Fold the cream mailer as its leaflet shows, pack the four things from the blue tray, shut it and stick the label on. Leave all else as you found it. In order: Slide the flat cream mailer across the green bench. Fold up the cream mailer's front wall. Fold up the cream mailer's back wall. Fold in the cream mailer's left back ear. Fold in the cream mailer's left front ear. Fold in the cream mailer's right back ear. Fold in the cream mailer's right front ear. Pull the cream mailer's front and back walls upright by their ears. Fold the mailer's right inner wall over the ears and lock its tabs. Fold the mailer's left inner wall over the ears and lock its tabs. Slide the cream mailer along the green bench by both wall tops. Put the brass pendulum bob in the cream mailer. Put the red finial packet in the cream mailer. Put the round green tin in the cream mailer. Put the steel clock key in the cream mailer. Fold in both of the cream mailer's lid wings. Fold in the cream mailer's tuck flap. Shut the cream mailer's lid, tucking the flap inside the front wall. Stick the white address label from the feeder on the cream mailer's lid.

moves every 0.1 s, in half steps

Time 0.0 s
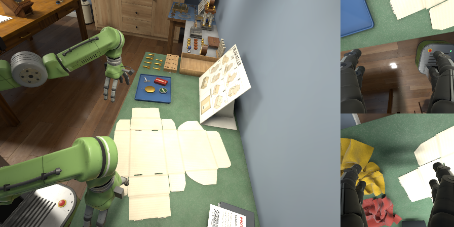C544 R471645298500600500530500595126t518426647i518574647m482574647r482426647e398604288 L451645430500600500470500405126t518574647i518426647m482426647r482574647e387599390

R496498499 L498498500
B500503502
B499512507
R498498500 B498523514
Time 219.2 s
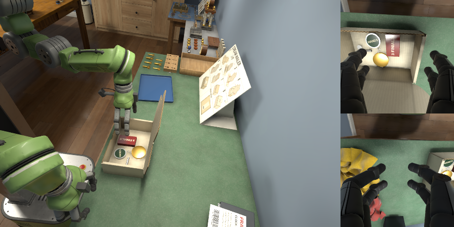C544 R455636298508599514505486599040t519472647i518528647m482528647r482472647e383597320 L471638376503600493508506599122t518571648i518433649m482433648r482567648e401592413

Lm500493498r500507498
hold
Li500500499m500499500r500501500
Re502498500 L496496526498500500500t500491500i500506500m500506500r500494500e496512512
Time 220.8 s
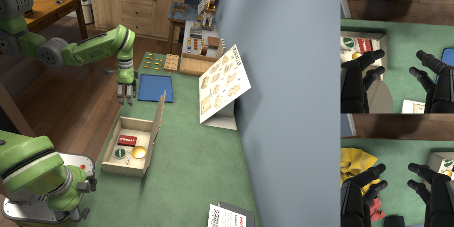C544 R455636298508599514505486599040t519472647i518528647m482528647r482472647e383597320 L469636405506599486508513599057t518542647i518469647m482467647r482533647e394601426

Lt500488500i500504500m500505500r500495500
Lt500488500
Lt500492498i500515496m500516496r500484496
Lt500498500i500501500m500501500r500499500
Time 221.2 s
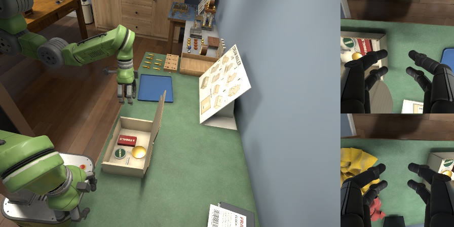C544 R455636298508599514505486599040t519472647i518528647m482528647r482472647e383597320 L469636405506599486508513599033t518527646i518477646m482477646r482523646e394601426

Lt500499500 B495497499
B483489498
B470482497
Li500498500 B464478497
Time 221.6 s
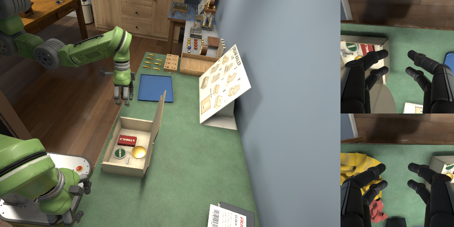C544 R449636295507599513505486599040t519472647i518528647m482528647r482472647e375597317 L463637402505599486509514599035t518526646i518475647m482474647r482525647e386601422

Li500499500 B466479496
B475484497
hold
hold
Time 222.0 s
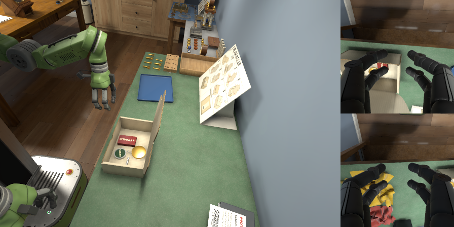C544 R433635286509599515506485599040t519472647i518528647m482528647r482472647e364597310 L448634392507599487510513599035t518526646i518474647m482474647r482526647e376601415

hold
hold
hold
hold
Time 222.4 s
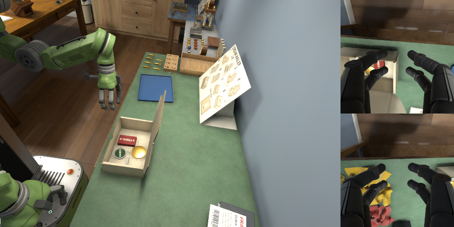C544 R437636288507599514506486599040t519472647i518528647m482528647r482472647e365597311 L453636395505599486509514599035t518526646i518474647m482474647r482526647e377601416

hold
hold
hold
hold
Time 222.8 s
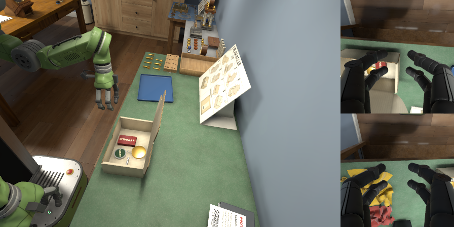C544 R436636287508599514506485599040t519472647i518528647m482528647r482472647e365597311 L451636394506599486509513599035t518526646i518474647m482474647r482526647e377601416

R526490515507478483500 L521492518490522484500
R549482524514456468500t500501500 L539482531481544470500
R558480526515450462500 L548480539478550464500
R562480527515448460500 L554480540480550464500
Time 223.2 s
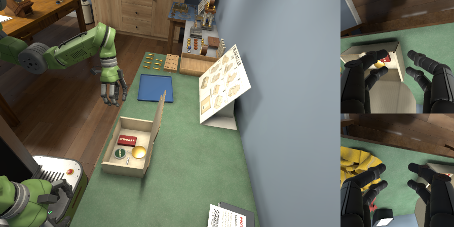C544 R445633292521595525478480595040t519472647i518528647m482528647r482472647e368600309 L459633399517595472537520591035t518526646i518474647m482474647r482526647e379606419

R564480529517448458500 L556482538480552464500
R564480527517448458500i500499500m500499500r500501500 L555484538478552464500
R564482527515448460500 L555482538478552462500
R564480527515450460500 L554482540478552462500t500501500i500499500m500499500r500501500
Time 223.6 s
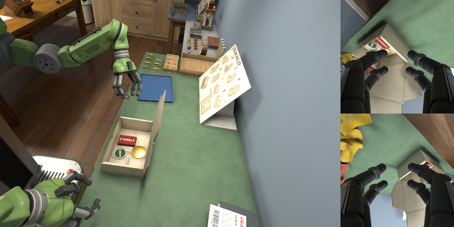C544 R460629298532582546438482576039t519473647i518527647m482528647r482472647e375602303 L472629406525582449573518566035t518526646i518474647m482474647r482526647e386609427

R564480527517450458500 L554482540478550464500
R566482527517450458500 L557482536478550464500
R578484531515454462500 L567484525479548466500
R588484533512460467500 L579488513483540471500
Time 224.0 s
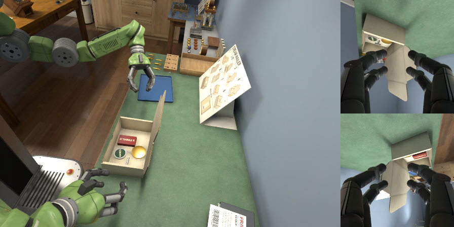C544 R476625305532566568411496546039t519473647i518527647m482527647r482473647e388600297 L485625413520566428595504531037t518527647i518473647m482473647r482527647e401604437

R596488530508476479500 L589492491489524480500
R593494528504492490500 L588494470495510491500
R556496518 L553496474
R517496507e518500501 L514496488e515486494
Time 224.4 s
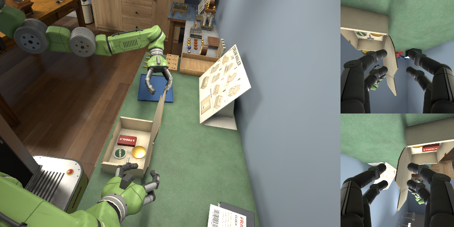C544 R494624310529560574406502535039t519473647i518527647m482527647r482473647e404591295 L503624410516560421598498518037t518527647i518473647m482473647r482527647e417592439

R494496501498502498500
hold
R497500504 L495500495
R504512515 L497508481502498500500
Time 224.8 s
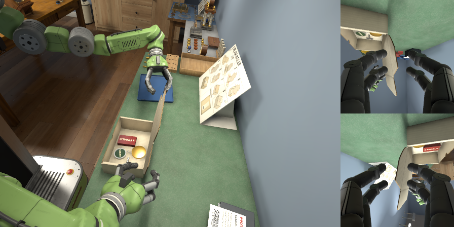C544 R493624311530561574407504536039t519473647i518527647m482527647r482473647e404593295 L502624409517560422598497519037t518527647i518473647m482473647r482527647e416593438

R504522525 L495514467
R501526533502498500500 L493522458
R499524532 L493526458
R501522533 L493528460
